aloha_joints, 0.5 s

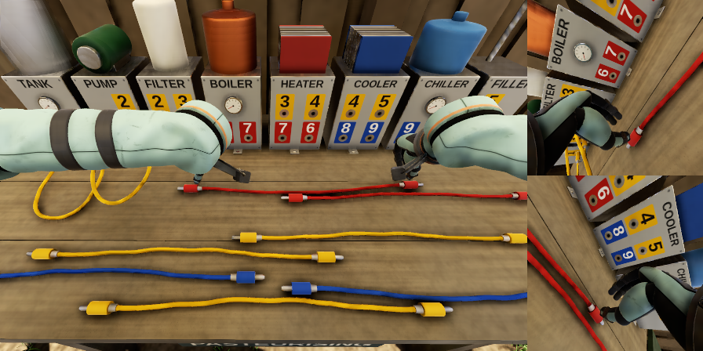R joints 91 82 -66 116 81 -95 82, 596 -304 62, 6 -34 -94, 100 3 5, 23, tips 13 22 104, 18 57 105, 4 57 105. L joints 108 55 -80 111 94 -117 114, 587 136 60, 4 34 -94, -100 -2 -5, 23, tips 12 -21 104, 18 -57 106, 3 -57 105. Torso joints 113. Base. Head 0 27. Camera 250 -1 393, 70 0 -71, 0 -100 0
[1.892, 0.953, -1.388, 1.938, 1.643, -2.040, 1.988, 0.28, 0.012, -0.021, 0.104, 0.018, -0.057, 0.106, 0.003, -0.057, 0.105, 1.589, 1.425, -1.158, 2.028, 1.422, -1.659, 1.434, 0.28, 0.013, 0.022, 0.104, 0.018, 0.057, 0.105, 0.004, 0.057, 0.105, 0.113, 0.000, 0.000, 0.000, 0.001, 0.473]

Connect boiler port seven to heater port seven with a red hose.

[1.806, 0.949, -1.414, 1.953, 1.526, -1.991, 1.998, 0.28, 0.012, -0.022, 0.104, 0.018, -0.057, 0.105, 0.003, -0.057, 0.106, 1.491, 1.418, -1.176, 2.013, 1.290, -1.561, 1.426, 0.29, 0.013, 0.022, 0.104, 0.018, 0.057, 0.105, 0.004, 0.057, 0.105, 0.113, 0.000, 0.000, 0.000, 0.002, 0.474]
